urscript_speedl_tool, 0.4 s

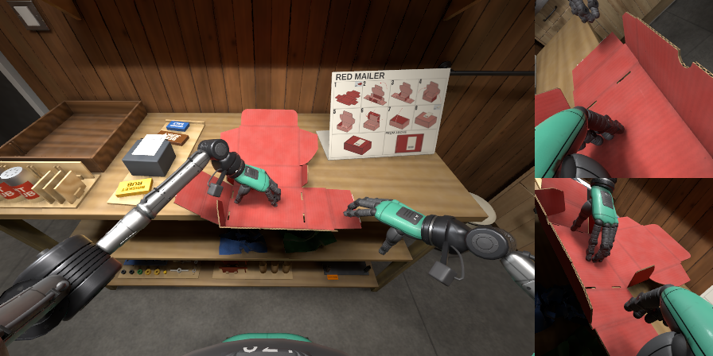R 245 477 265, -23 95 20, -60 -30 75, 96, tips 16 -13 123, 21 105 124, 4 106 126, -12 107 121, -28 104 102. L -33 523 389, -4 100 6, -100 -4 2, 96, tips 15 12 123, 21 -104 125, 4 -107 125, -13 -107 122, -28 -103 103. Base. Head 0 45. Camera 1402, 0 73 68, 100 0 0

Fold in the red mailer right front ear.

speedl(in_tool([0.180, -0.095, 0.115, -0.14, 0.29, 0.75]), a=5) # right
rq_move(0) # right
set_thumb([0.000, 0.000, 0.000]) # right
set_index([0.000, 0.000, 0.000]) # right
set_middle([0.000, 0.000, 0.000]) # right
set_ring([0.000, 0.000, 0.000]) # right
set_little([0.000, 0.000, 0.000]) # right
speedl(in_tool([0.000, 0.000, 0.000, 0.00, 0.00, 0.00]), a=5) # left
rq_move(0) # left
set_thumb([0.000, 0.000, 0.000]) # left
set_index([0.000, 0.000, 0.000]) # left
set_middle([0.000, 0.000, 0.000]) # left
set_ring([0.000, 0.000, 0.000]) # left
set_little([0.000, 0.000, 0.000]) # left
set_base([0.000, 0.000, 0.000])
set_head([0.00, 0.00])
